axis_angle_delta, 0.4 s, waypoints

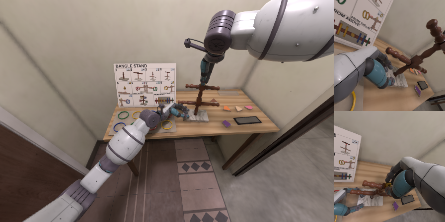R 762 -147 268, 0 1 -100, 93 -37 0, 14, tips 20 40 152, 34 74 154, 9 74 153. L 739 -81 48, 1 -94 -34, -99 -5 12, 30, tips 22 -33 153, 34 -83 155, 9 -83 155. Base. Camera 228 6 555, 72 5 -69, 7 -100 0

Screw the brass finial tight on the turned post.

right position: 0.2 0.1 -0.2; rotation: -0.03 0.01 -1.00 35.6; gripper: 1.1; thumb: 0.4 0.2 0.0; index: -0.1 -0.1 0.0; middle: 0.0 -0.1 0.0
left position: 0.0 -0.1 -0.5; rotation: 0.38 0.92 -0.11 0.6; gripper: 3.1; thumb: 0.0 0.0 0.0; index: 0.0 0.0 0.0; middle: -0.1 -0.3 0.1
base: 0.0 0.0 0.0
